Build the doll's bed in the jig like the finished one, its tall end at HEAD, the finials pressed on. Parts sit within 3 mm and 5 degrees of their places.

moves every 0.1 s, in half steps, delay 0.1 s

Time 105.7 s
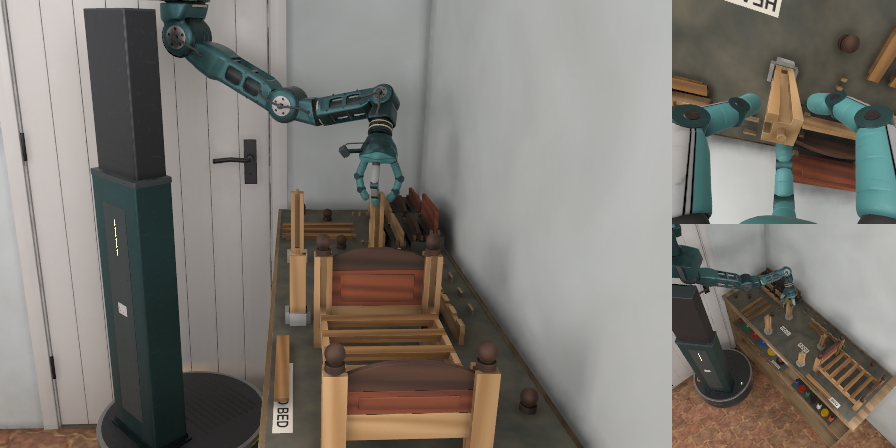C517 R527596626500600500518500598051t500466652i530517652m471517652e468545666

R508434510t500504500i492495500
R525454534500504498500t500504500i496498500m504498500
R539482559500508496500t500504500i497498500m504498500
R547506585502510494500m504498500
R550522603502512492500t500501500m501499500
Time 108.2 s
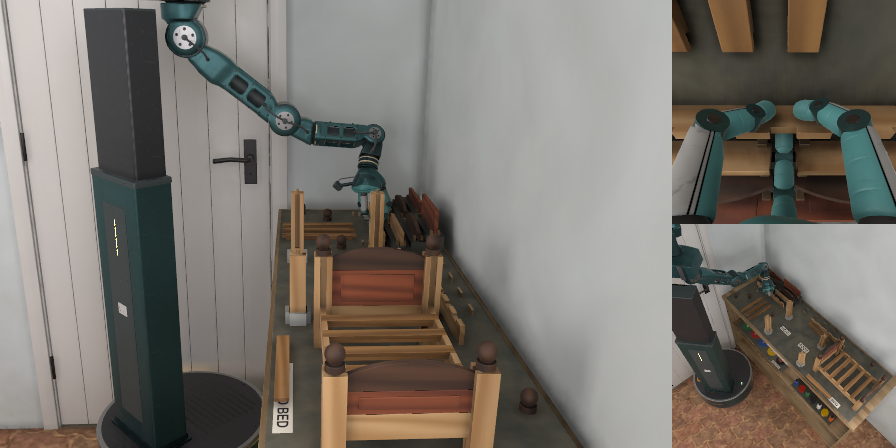C517 R529632691517599502542491590021t500482653i516509652m483510652e463559699

Rt500505500i496498500m504498500
Rt500505500i496498500m502499500
Rt500506500i496498500m500500499
Rt500506499i496497500m500500499
R498500500t500507499i495497500
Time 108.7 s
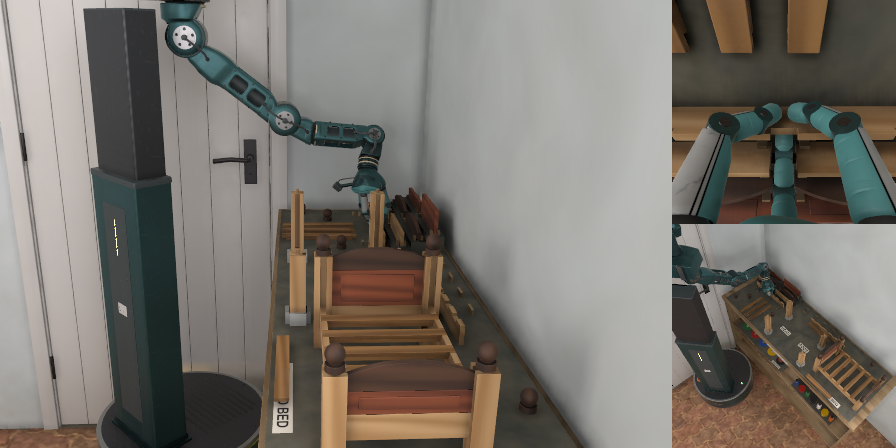C517 R529632691517599502542491590012t500489653i511506653m484509653e463559699

Ri495497500
R498500500i495497500
Rt500504498i496498497m506497498
Rt500508495i490494493m512493494
Rt500513492i485491488m518490490
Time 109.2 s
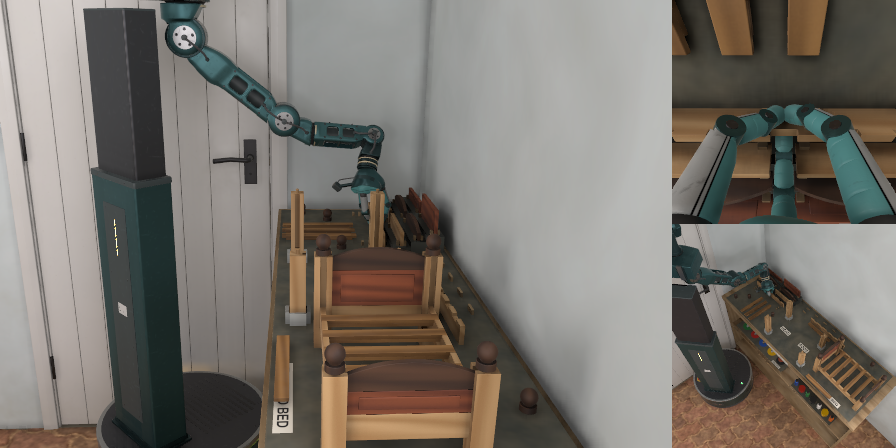C517 R529632691517599502542491590007t500493653i507504653m483510653e463560699

Rt500513492i484491489m518490490
hold
R500496500t500513493
R500478500
R500456498
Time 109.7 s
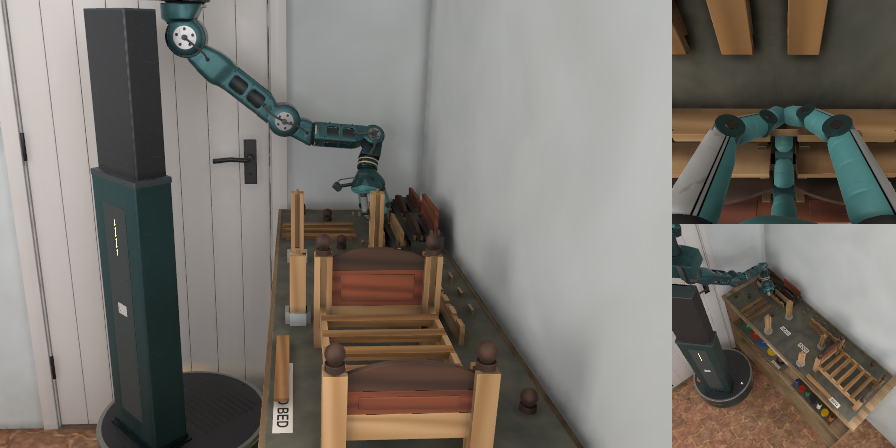C517 R529632691517599502542491590004t500494652i506504652m484509652e463560699

R504430486
R510412470
R515408446500500502500
R519414424
R521424410
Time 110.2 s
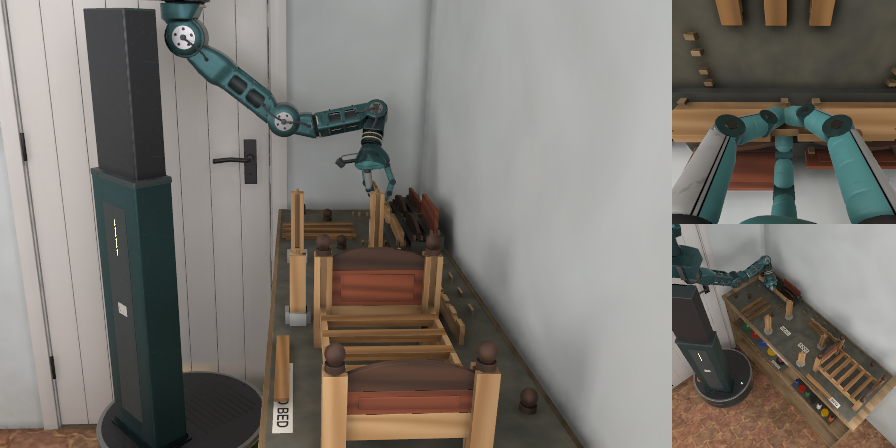C517 R531611682516599502542492590004t500494652i506504652m484509652e463559695

R518432402500500502500
R512438398
R508442396
R502444394498502502500
R494446392
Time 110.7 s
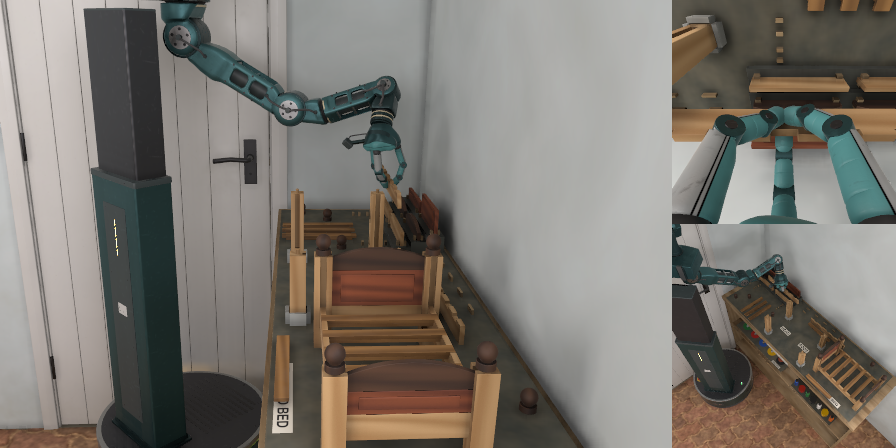C517 R535595658515599502543492590004t500494652i506504652m484509652e470550681

R486452392
R478454392500500502500
R468456394
R458460395498500502500
R448464399498500502500
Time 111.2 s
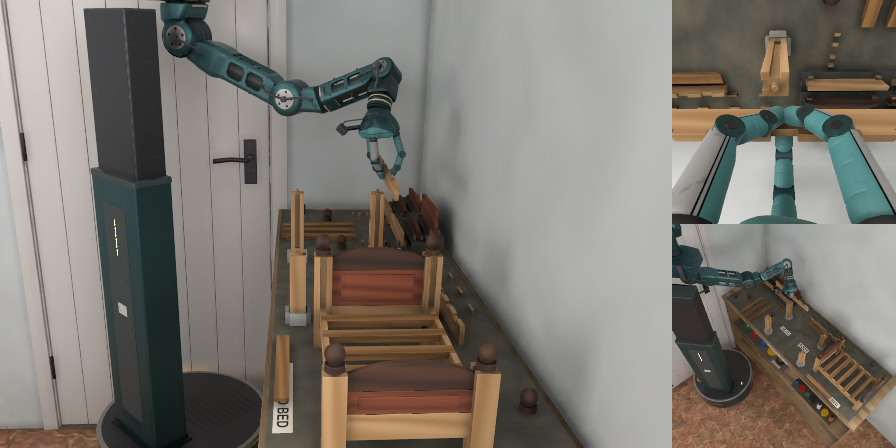C517 R529581626513599502543493590004t500494652i506504652m484509652e471541665

R440464403
R431470409500500502500
R423474413
R415480419498500502500
R409484425498500502500
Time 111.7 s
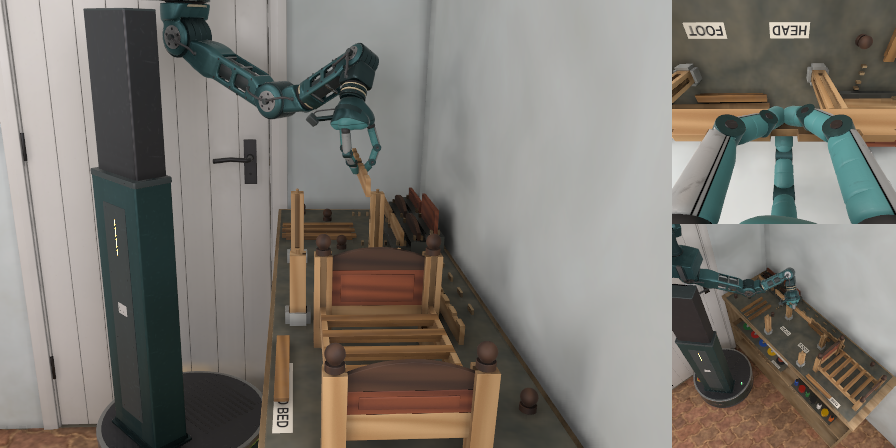C517 R511572600512599501543494590004t500494652i506504652m484509652e463541650

R403488432
R399496438500500504500
R403516446
R413538455
R442550471
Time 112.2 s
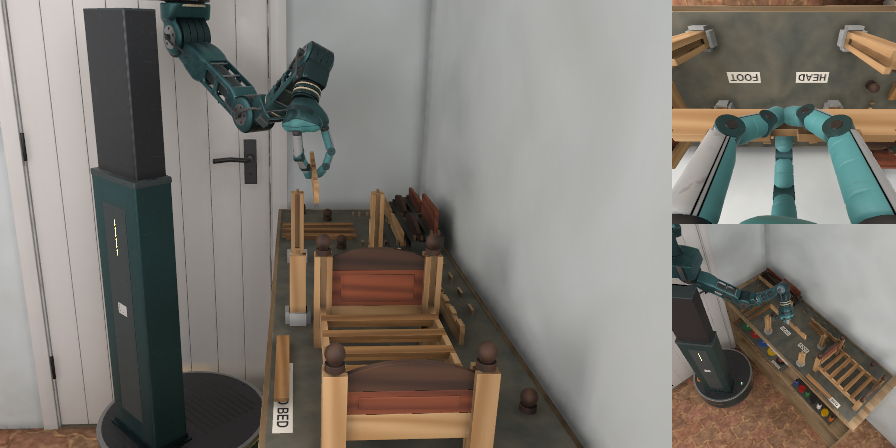C517 R485573583510600501543495590004t500494652i506504652m484509652e450548639

R470550486
R490530496
R498510500
hold
hold
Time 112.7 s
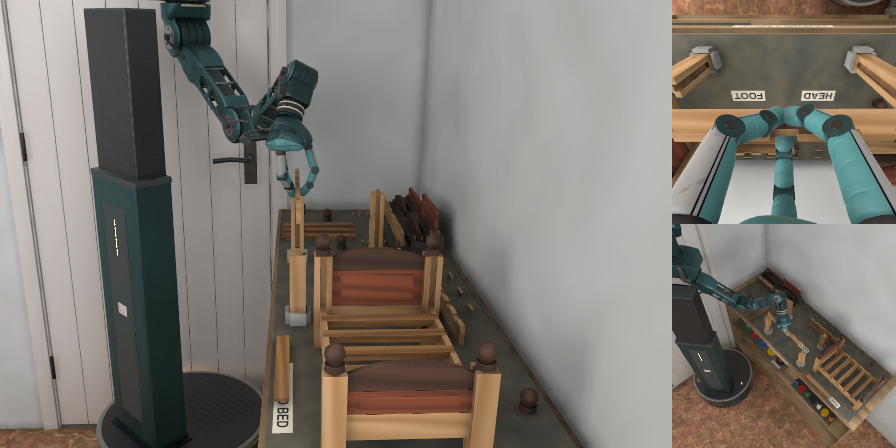C517 R479582580509600501543495590004t500494652i506504652m484509652e443555639

R500510498498502502500
R502522494
R502524496
R500520498
R500516498
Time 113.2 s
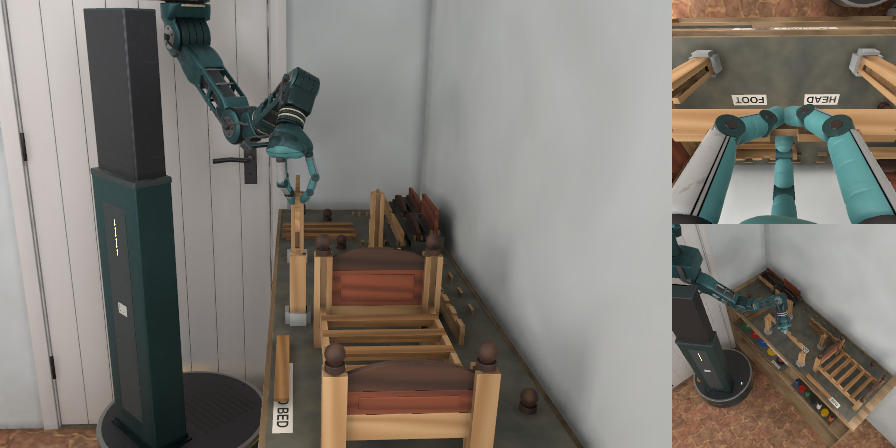C517 R479586579508600500544496590004t500494652i506504652m484509652e443556639

R498514500
R498522504
R500530506
R500528506
R500524504
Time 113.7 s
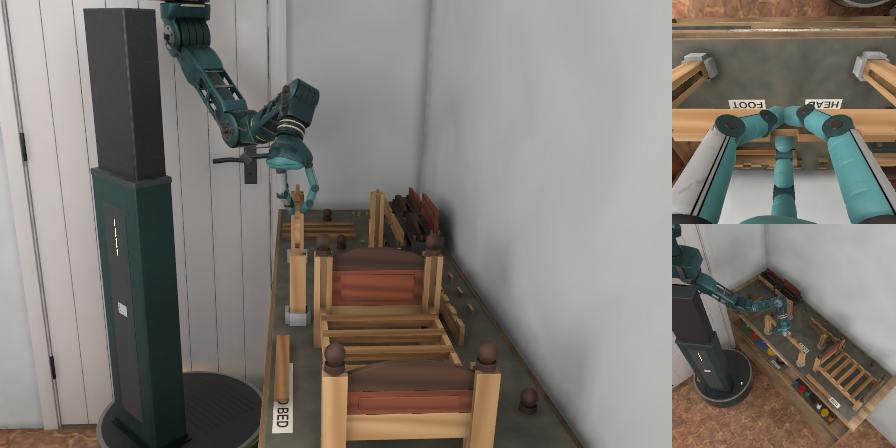C517 R479591579508600500544496590004t500494652i506504652m484509652e441558641

R500520502
R500516500
R500514500
R498514500
hold
